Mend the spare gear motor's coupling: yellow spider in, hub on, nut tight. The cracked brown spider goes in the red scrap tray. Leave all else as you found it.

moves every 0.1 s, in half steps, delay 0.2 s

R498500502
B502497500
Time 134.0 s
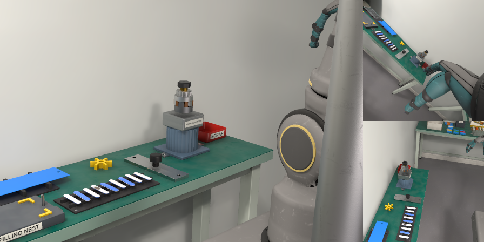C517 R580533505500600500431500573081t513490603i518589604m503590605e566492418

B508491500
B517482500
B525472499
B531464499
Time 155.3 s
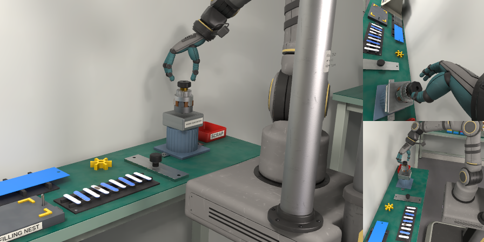C517 R505566577501600499400502510041t513512605i520566606m505566605e562495511

R500498502504614502500
R498496502504608502500e463498443
R496496502504604502500e447504453
R498496504502612500500e407516448
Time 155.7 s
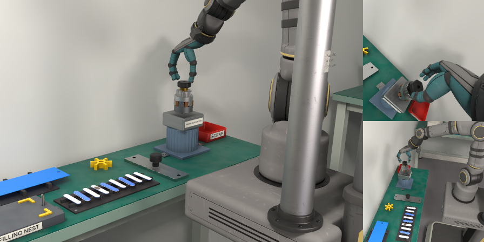C517 R505566577502600499427502569041t513512605i520566606m505566605e556492495

R498500504502624500500
R500504504502634498500
R500508504500638498500
R500508504500640498500
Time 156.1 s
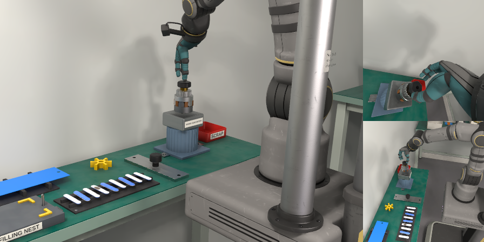C517 R505565578500600500492500600041t513512605i520566606m505566605e543494485

R500506502500636500500
R500506500502602500500
R500504500500558500500
hold
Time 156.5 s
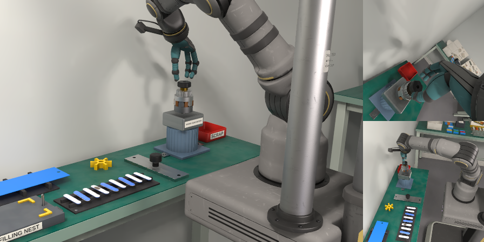C517 R505565578501600500567500574041t513512605i520566606m505566605e517509484

hold
R500498502500500500500
hold
R502504500
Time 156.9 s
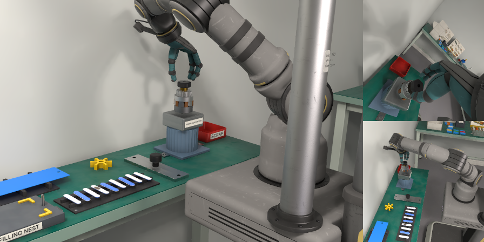C517 R505566578501600500583500555041t513512605i520566606m505566605e511514488

R502512500
R500520500502498502500
R500524500
R500522500
hold
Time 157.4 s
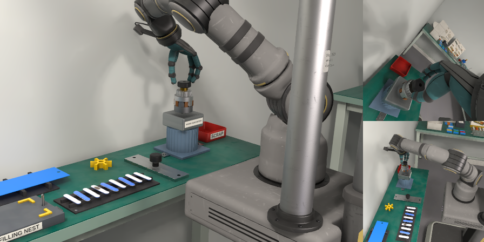C517 R505568578500600500583500555041t513512605i520566606m505566605e511514488

hold
hold
hold
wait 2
R502500502
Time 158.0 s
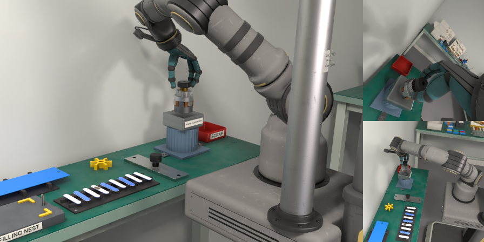C517 R505571578500600501583500556041t513512605i520566606m505566605e510515487

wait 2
Rt500505500i500495500m500495500
hold
Rt500505500i500494500m500495500
Rt500505500i500494500m500500499
R500500502t500504500i500499500m500501500
Rt500505500
